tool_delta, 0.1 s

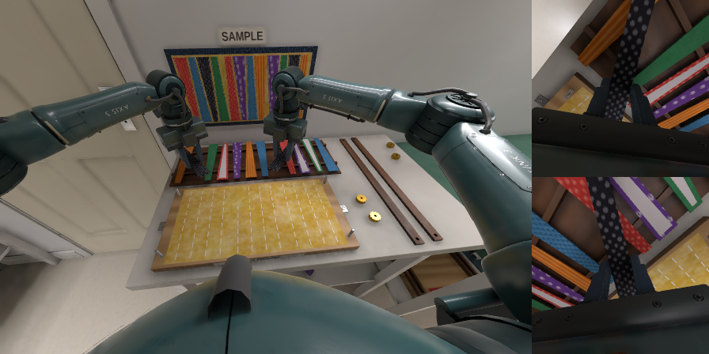R 52 344 443, 0 100 1, 88 0 -47, 30. L -218 344 414, 0 100 0, 75 0 66, 30. Base. Head -8 45. Camera 415, 0 71 71, 100 0 0

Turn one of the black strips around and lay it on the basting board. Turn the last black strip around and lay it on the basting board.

R484523499499499556498 L473493499500500444497 B500500500
